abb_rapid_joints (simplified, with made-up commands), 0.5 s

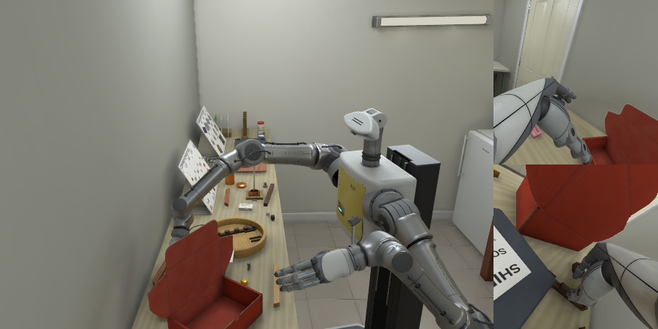R joints 107 16 -134 49 -151 -37 -104, 774 65 48, 26 18 -95, 3 98 19, 12, tips 15 31 134, 17 70 135, 7 47 80, -11 43 71. L joints -11 62 51 130 -112 63 -107, 479 433 308, 70 -51 -50, -69 -67 -28, 104, tips 9 10 133, 25 -112 135, 6 -113 135, -11 -113 131. Torso joints 676. Base. Camera 752 1268 948, -18 -91 -37, -98 20 -2
T_ROB_R: MoveAbsJ [106.8,16.3,-133.6,49.3,-151.4,-37.2,-103.9], v10, fine, tool0;
T_ROB_R: g_MoveTo 11.6;
T_ROB_R: Set_thumb [15.3,30.8,134.5];
T_ROB_R: Set_index [16.5,70.3,135.2];
T_ROB_R: Set_middle [7.2,46.7,79.7];
T_ROB_R: Set_ring [-10.9,43.5,71.0];
T_ROB_L: MoveAbsJ [-10.6,61.8,51.2,129.9,-112.5,63.4,-106.7], v10, fine, tool0;
T_ROB_L: g_MoveTo 103.7;
T_ROB_L: Set_thumb [8.8,9.9,133.1];
T_ROB_L: Set_index [24.9,-112.5,134.8];
T_ROB_L: Set_middle [6.5,-112.5,135.3];
T_ROB_L: Set_ring [-11.4,-113.2,131.3];
Set_torso [675.7];
Set_base [0.0,0.0,0.0];

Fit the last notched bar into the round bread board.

T_ROB_R: MoveAbsJ [105.0,16.1,-133.1,49.0,-151.4,-36.4,-105.4], v40, fine, tool0;
T_ROB_R: g_MoveTo 11.3;
T_ROB_R: Set_thumb [15.4,31.2,134.5];
T_ROB_R: Set_index [16.6,70.2,135.6];
T_ROB_R: Set_middle [6.7,46.9,79.6];
T_ROB_R: Set_ring [-10.9,43.4,70.3];
T_ROB_L: MoveAbsJ [-10.6,61.8,51.2,129.8,-112.5,63.3,-106.7], v10, fine, tool0;
Set_base [0.0,0.1,0.0];
